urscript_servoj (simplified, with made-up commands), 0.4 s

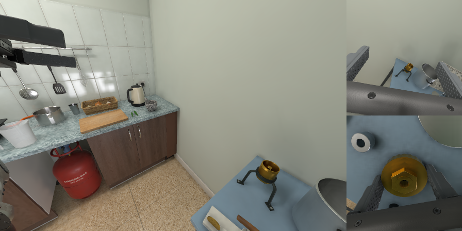R joints 62 110 -116 121 -114 42 -9, 151 -463 14, 0 0 -100, 47 -88 0, 68. L joints 18 67 68 133 -64 89 35, 256 306 560, 82 -54 -17, -48 -82 29, 110. Torso joints 478. Base. Camera 123 37 559, 81 36 -47, 40 -91 0
right: servoj([1.0854, 1.9221, -2.0181, 2.1167, -1.9813, 0.7256, -0.1546])
right: rq_move(96)
left: servoj([0.3217, 1.1670, 1.1929, 2.3165, -1.1155, 1.5534, 0.6158])
left: rq_move(0)
set_torso([0.478])
set_base([0.000, 0.000, 0.0000])

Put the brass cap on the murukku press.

right: servoj([1.0817, 1.9741, -1.9355, 2.1696, -1.9292, 0.7988, -0.2072])
right: rq_move(104)
left: servoj([0.3218, 1.1657, 1.1935, 2.3158, -1.1155, 1.5546, 0.6147])
set_base([0.000, 0.000, -0.0001])
